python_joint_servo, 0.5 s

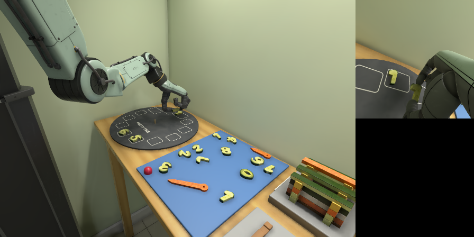R joints -93 15 78 -33 -73 61, 153 573 911, 3 0 -100, 81 59 3, 22, tips 22 28 129, 22 85 130, 8 53 80, -14 51 71. Torso joints 827. Base. Camera 415 -185 1270, -28 85 -44, 95 32 0
arm.servo_j([-1.616, 0.265, 1.353, -0.583, -1.270, 1.056])
arm.gripper.move(0.022)
arm.move_thumb(0.022, 0.028, 0.129)
arm.move_index(0.022, 0.085, 0.130)
arm.move_middle(0.008, 0.053, 0.080)
arm.move_ring(-0.014, 0.051, 0.071)
torso.move(0.827)
base.move(0.000, 0.000, 0.000)

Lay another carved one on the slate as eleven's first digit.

arm.servo_j([-1.694, 0.470, 0.955, -0.576, -1.024, 1.043])
arm.gripper.move(0.019)
arm.move_thumb(0.022, 0.029, 0.128)
arm.move_index(0.022, 0.082, 0.129)
